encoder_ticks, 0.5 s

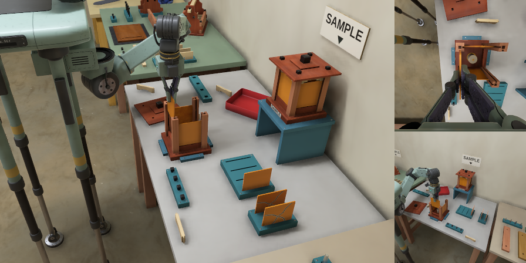R joints -22 108 53 122 -127 -109 -23, 446 -221 222, 0 1 -100, 100 0 0, 2. Torso joints 584. Base. Camera 204 -1265 859, 25 77 -59, 95 -30 2
1802,3279,2655,3436,605,812,1789,2,584,0,0,2048

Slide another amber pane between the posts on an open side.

1753,3252,2762,3547,686,930,1796,0,583,0,0,2048
